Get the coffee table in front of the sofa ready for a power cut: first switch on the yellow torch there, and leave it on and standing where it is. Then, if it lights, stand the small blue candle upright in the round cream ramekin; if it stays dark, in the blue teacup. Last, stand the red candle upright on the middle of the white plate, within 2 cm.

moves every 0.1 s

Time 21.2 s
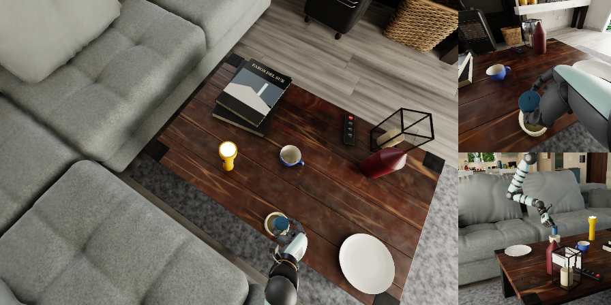C569 R547691251478578559596506529028t514515624i523572625m505545562r488543556l472540551e537632135

hold
hold
R500508500500501501500t504514498
R501517500
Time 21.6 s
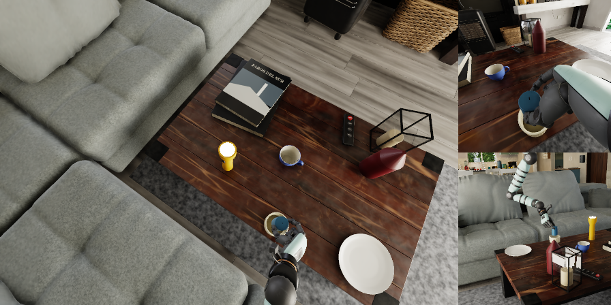C569 R547694251478578559596506528028t515515624i523572625m505545562r488543556l472540551e535633135

R500523500
R500524500
R501520500t502514498
R500515500
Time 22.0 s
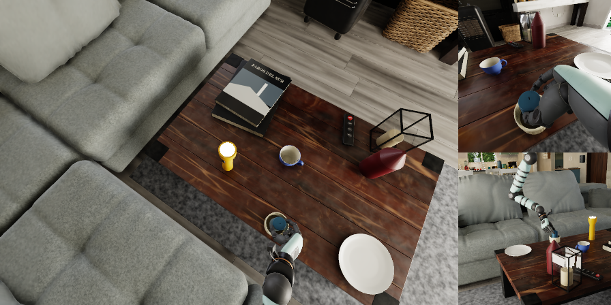C569 R547703251478578559596506528028t516515624i523572625m505545562r488543556l472540551e530634136

R499510499
R500506499
R501503500
hold
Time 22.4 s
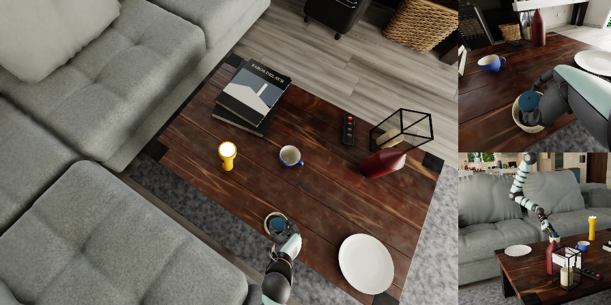C569 R547706251478578559596506528028t516515624i523572625m505545562r488543556l472540551e529635137

hold
R500500500
Rt501513498
hold
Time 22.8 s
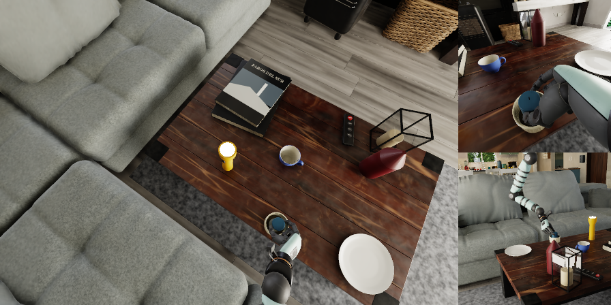C569 R547706251478578559596506528028t515515624i523572625m505545562r488543556l472540551e530635137

Rt501510499i499490498
Rt501503500i500497500
R500500500500499500500t501500500i500501500
Rt500499500
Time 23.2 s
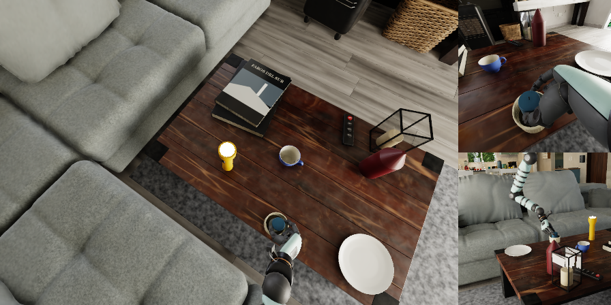C569 R547706251477578559596506528030t515514624i523574626m505545562r488543556l472540551e528635137

Rt500499500
R500500500500499500500t500499500i500501500
Rt500497500i500503500
Rt500494500i501508500m500499503r500499503l500499502
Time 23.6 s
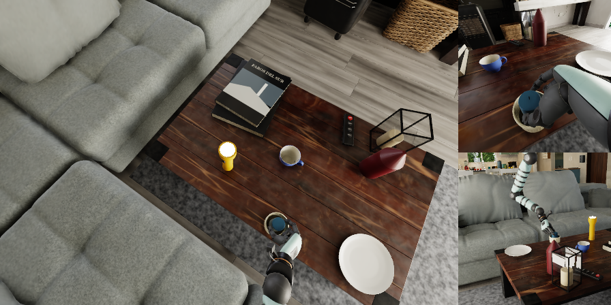C569 R547706251477578559595506529033t515512624i523576626m505545562r488543556l472540551e525634137

Rt500491500i501511500m500499506r500497506l500499504
Rt500490500i501512500m500500507r500497507l500499504
Rt500491500i501510500m500500506r500499506l500499505
R500500500t500495500m500500506r500500504l500499504
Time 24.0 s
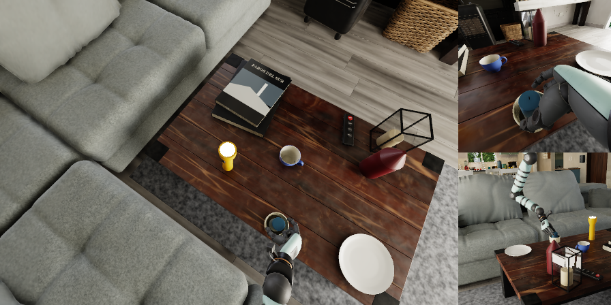C569 R547706251477578559595506529052t515500624i524590626m505544571r489540564l473538557e525634137

Rt500499500i500503500r500500503l500499503
Rt500502500i500499500m500500503l500500502
R500491500t500505500i500495500l500500501
R501479500t500499500i500502500
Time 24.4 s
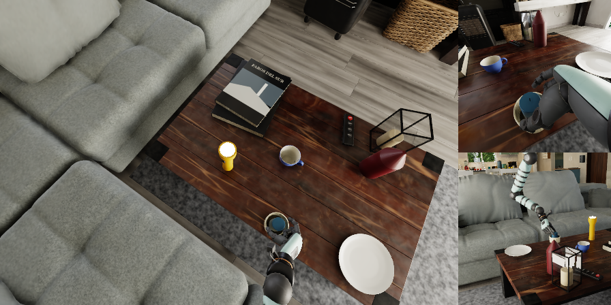C569 R547703251477578559595506529049t515502624i524589626m505544574r489540566l473538559e525634136

R506469498t500494500i501507500
R512464498500502500500t500490500i501511500
R516474502501504500500t500490499i501510499
R522490508501504500500t500492499i501508499
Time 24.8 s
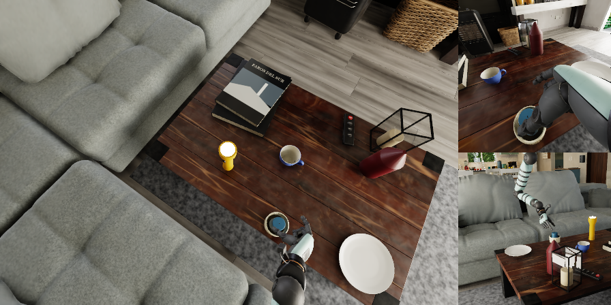C569 R553691251479577560596506526066t515491624i526602625m505544574r489540566l473538559e511633136

R524497511501504499500
R525499511501505499500
R533500512501507499500
R543499517501509499500
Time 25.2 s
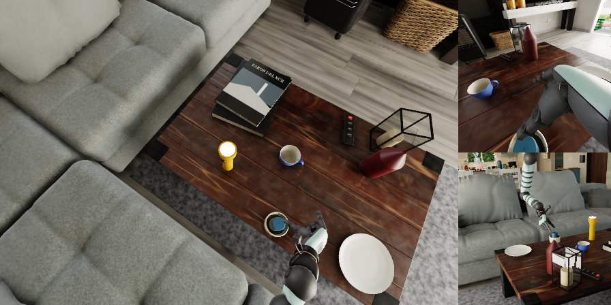C569 R567690257486577563598504517071t515488623i526605625m505544574r489540566l473538559e502638149

R549498522501510499500
R551498522501510499500
R550499520501510499500
R550499520501510499500
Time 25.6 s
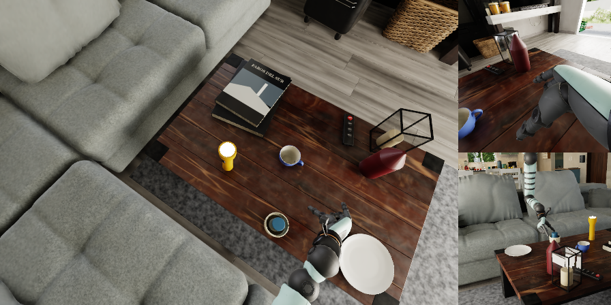C569 R589690267496576565600503502071t515488623i526605625m505544574r489540566l473538559e509645166

R550498521501510499500
R550498521501511499500
R549499521501511499500
R548499521501510498500
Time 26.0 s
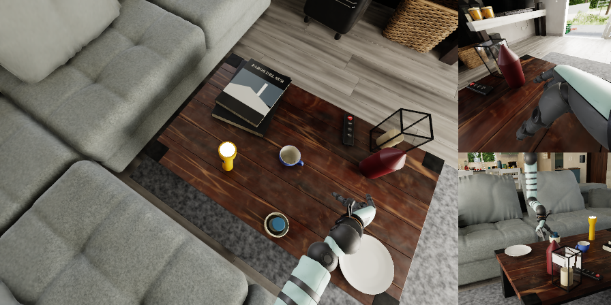C569 R612689276508574567599502486071t515488623i526605625m505544574r489540566l473538559e522648183

R549499521501510498500
R549499521500510499500
R548498520500510499500
R545498519501510499500
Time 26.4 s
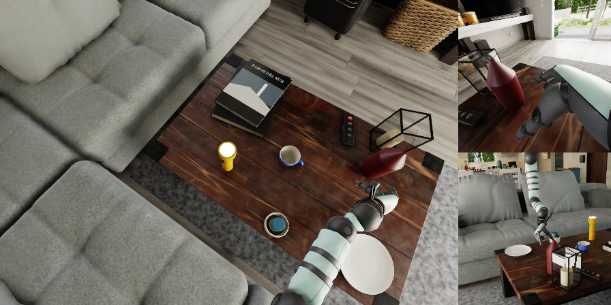C569 R634689286519573566596501472071t515488623i526605625m505544574r489540566l473538559e536647200

R535499515501508499500
R524499510500505499500
R512500504500503500500
hold
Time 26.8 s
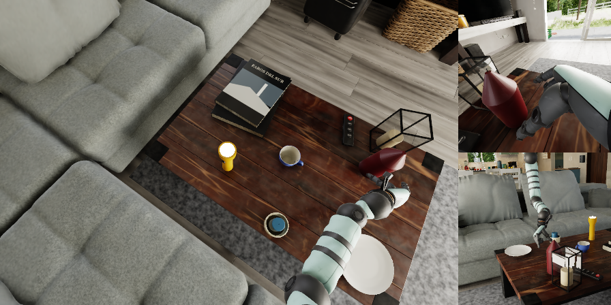C569 R643688290523573565594501465071t515488623i526605625m505544574r489540566l473538559e545643210

R500500500
hold
hold
hold
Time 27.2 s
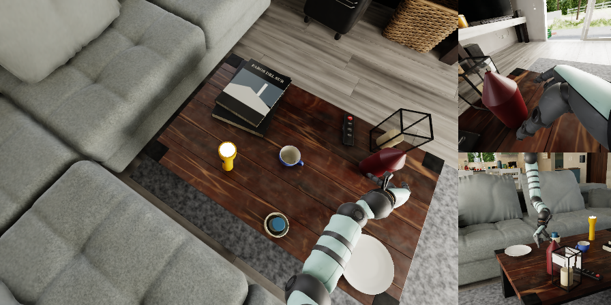C569 R643688290524573565594501465071t515488623i526605625m505544574r489540566l473538559e545643210

Ri500501500
Rt500495498i501506497m500502507r500500503
Rt500487494i502516492m500518529r500503518l500499510
Rt500479488i502522486m500556539r498533544l498512535
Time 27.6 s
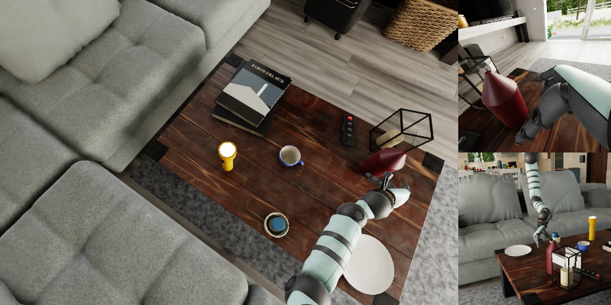C569 R643688290524573565594501465089t515479619i527613621m505553596r489541579l473536566e545643210

Rt500480486i503522483m500580522r494572540l490551543
Ri502514486r493585514l483584513
Rt501495495m500532493r495556494l485570489
Rt501498498m500514493r497525489l493533481
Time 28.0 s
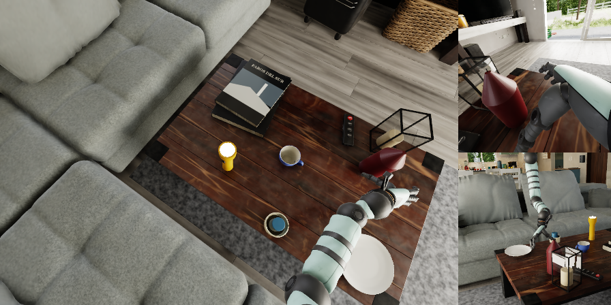C569 R643688290524573565594501465096t515463607i529632605m505627609r482626606l457619590e545643210

Rr499509494l498509491
R501501502t500501500i500497503m500499502r500499502l501496504
R504504510500500499500t500505503i499493506m500493507r501493507l502493507
R508507519t499507507i499490509m500489510r501489509l501495505
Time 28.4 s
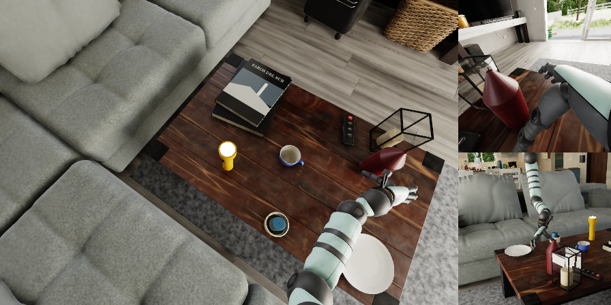C569 R644689291524572565594500465096t516464608i529629608m505628610r482628607l457615593e546642212

R512508526t499510509i499489509m500489509r501490508l501497503
R513508527t500510507i499495504m500495504r501495504
R510507524t500505503i499495503m500496502r500497503
R508506520t500502501i500497502
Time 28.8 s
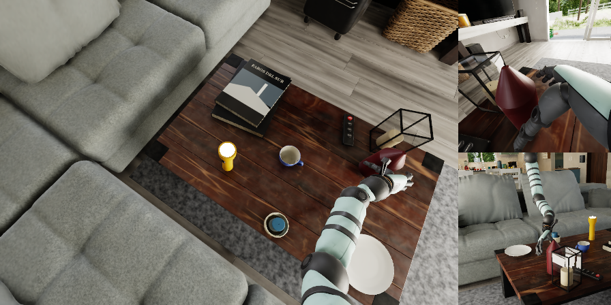C569 R649693302524572565594500465096t515475617i528619616m505619617r483619614l458612596e554636222

R507505519m500499501
R507504519t500501500i500501500m500501500
R506503517i500498501m500499501
R505502512i500499501m500499501
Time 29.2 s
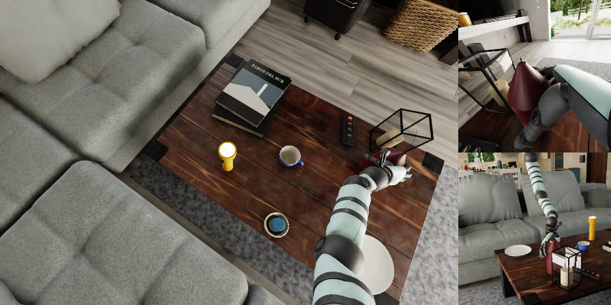C569 R652695311524572565594500465096t515476617i527617617m505618619r483618615l458612596e560628232

R502501506
hold
hold
R500500499
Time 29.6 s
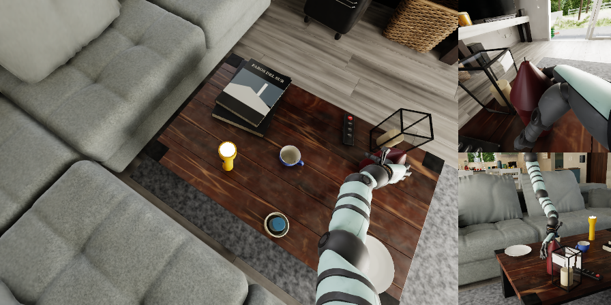C569 R653695312524572565594500465096t515476617i527617618m505617619r483618615l458612596e562626234

hold
hold
R501500500
hold
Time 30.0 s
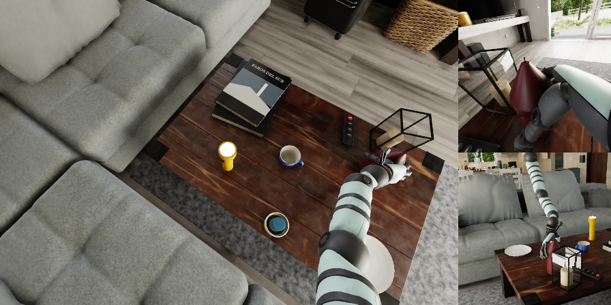C569 R653695312524572565594500465096t515476617i527617618m505617619r483618615l458612596e562626234

hold
hold
R500500500i500498501m500499501r500498501l500499500
Rt500504501i499494503m500495503r501494503l501496503
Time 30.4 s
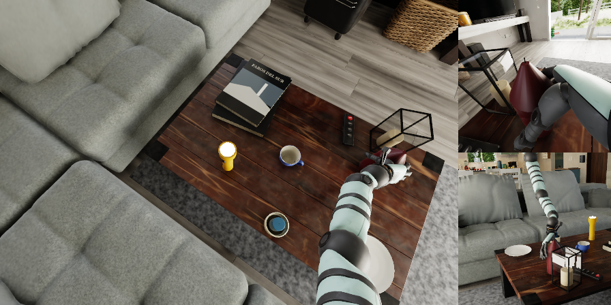C569 R653695312524572565594500465096t515476617i527615619m505617620r483617616l458611597e562626234

Rt500507503i499491505m500492504r501491505l501493505
Rt500510505i499490506m500490505r501490505l502492506
Rt500510505i500501499m500489503r501489503l502491506
R498501501499500500500t500505503m500489502r501489501l502492505
